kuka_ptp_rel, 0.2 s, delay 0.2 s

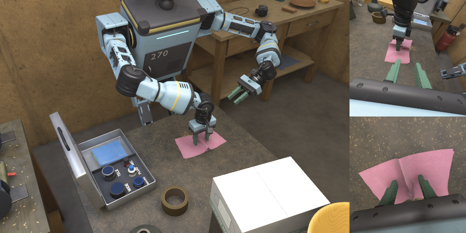R joints 111 16 -112 84 91 -68 71, 516 -65 23, 0 -1 -100, -5 -100 1, 50. L joints 90 58 -82 104 -46 46 -73, 470 139 147, -1 -88 -47, -100 0 0, 34. Torso joints 437. Base. Camera 1237 -621 930, -66 38 -65, 50 86 0

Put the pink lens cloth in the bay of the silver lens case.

R: PTP_REL {A1 -0.29, A2 -0.10, A3 -0.06, A4 -0.24, A5 -0.19, A6 0.15, A7 -0.04}
